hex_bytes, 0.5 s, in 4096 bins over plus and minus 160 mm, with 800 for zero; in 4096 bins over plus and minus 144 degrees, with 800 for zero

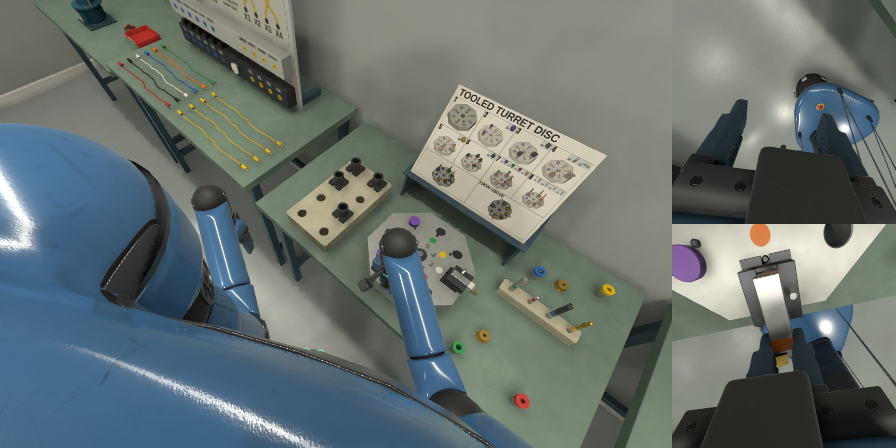R 145 783 288, 7 100 -3, 72 -7 -69, 20. L -293 786 413, 0 100 0, 97 0 -24, 74. Base. Head 28 58. Camera 1742, 0 85 53, 100 0 0

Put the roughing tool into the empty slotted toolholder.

7EB7E48E57C0811807E58800800800800800800358800800800800800
